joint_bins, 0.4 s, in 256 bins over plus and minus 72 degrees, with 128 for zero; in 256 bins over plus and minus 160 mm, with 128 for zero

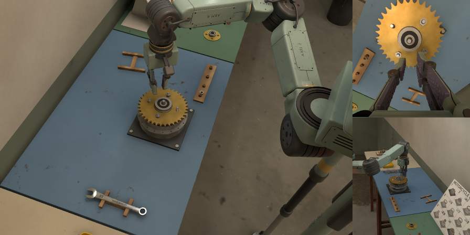R joints 62 108 -76 111 -69 96 -83, 658 -20 139, 0 -1 -100, 70 72 0, 22. Torso joints 618. Base. Camera 337 621 903, 23 -57 -79, -89 -46 8

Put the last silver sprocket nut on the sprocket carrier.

141 132 128 134 132 123 197 47 129 128 128 128
